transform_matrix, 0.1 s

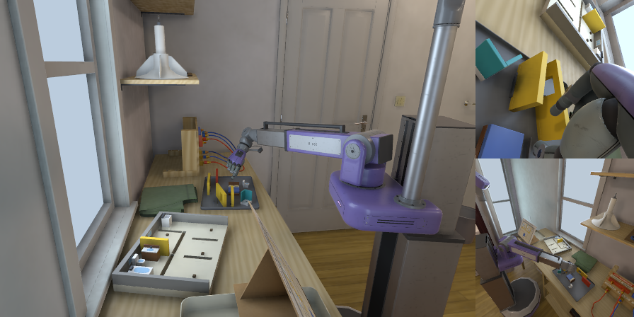R 563 -375 916, 26 -6 -96, 25 97 1, 17, tips 15 22 122, 15 73 123, 6 36 87, -9 31 78, -19 32 71. Base. Camera 424 1068 1471, 8 -95 -30, -100 -9 1
matrix: -0.931 0.251 0.265 0.563 0.244 0.968 -0.059 -0.375 -0.271 0.009 -0.963 0.916; gripper: 0.017; thumb: 0.015 0.022 0.122; index: 0.015 0.073 0.123; middle: 0.006 0.036 0.087; ring: -0.009 0.031 0.078; little: -0.019 0.032 0.071
base: 0.000 0.000 0.000

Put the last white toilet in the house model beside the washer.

matrix: -0.954 0.148 0.260 0.543 0.143 0.989 -0.039 -0.428 -0.263 0.000 -0.965 0.899; middle: 0.006 0.037 0.088; ring: -0.009 0.031 0.079; little: -0.018 0.032 0.071
